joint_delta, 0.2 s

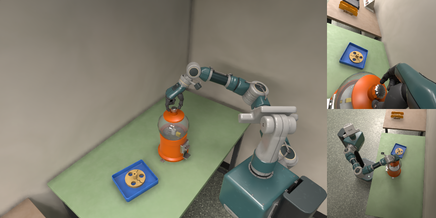R joints 107 35 -86 79 116 -74 -26, 586 -45 1172, 0 -2 -100, 32 95 -2, 26, tips 15 18 124, 15 75 125, 7 44 74, -10 40 66, -21 39 59. Torso joints 687. Base. Camera -162 555 1910, 64 -46 -61, -59 -81 -1

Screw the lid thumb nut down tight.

R455417564333582325181499t500500500m500500500r500501500l500500500 B500500500
